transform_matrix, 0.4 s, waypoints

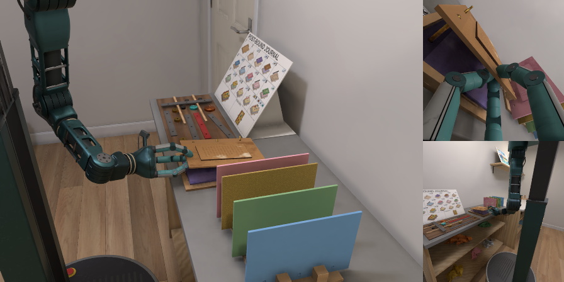R 368 -57 63, 99 -12 1, -11 -88 46, 0, tips 0 -6 151, 11 6 152, -5 3 151. Base. Camera 212 -948 630, 21 84 -49, 97 -25 0
matrix: 0.045 -0.106 0.993 0.368 0.457 -0.882 -0.115 -0.057 0.888 0.460 0.008 0.063; gripper: 0.000; thumb: 0.000 -0.006 0.151; index: 0.011 0.006 0.152; middle: -0.005 0.003 0.151
base: 0.000 0.000 0.000

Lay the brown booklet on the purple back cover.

matrix: 0.201 0.023 0.979 0.367 0.482 -0.873 -0.078 -0.057 0.853 0.488 -0.186 0.050; gripper: 0.038; thumb: 0.000 0.020 0.131; index: -0.025 -0.015 0.119; middle: 0.028 -0.017 0.118
